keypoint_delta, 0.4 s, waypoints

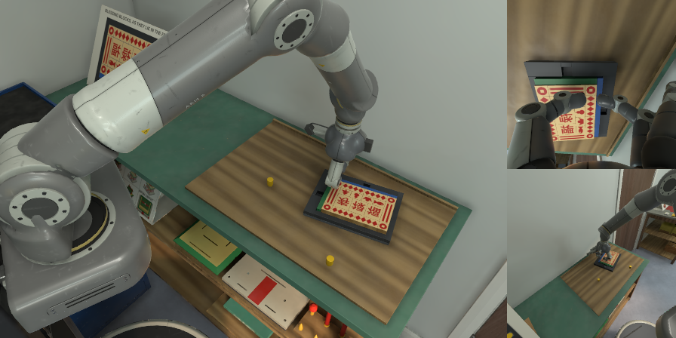R 227 735 756, 4 100 8, 46 -9 88, 16, tips 0 -21 158, 30 124 157, 0 19 160, -30 124 157. Camera 805, 0 68 73, 100 0 0

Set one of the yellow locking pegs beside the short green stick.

R338508528498499498497502489t500500500i500499501m500500499r500500500
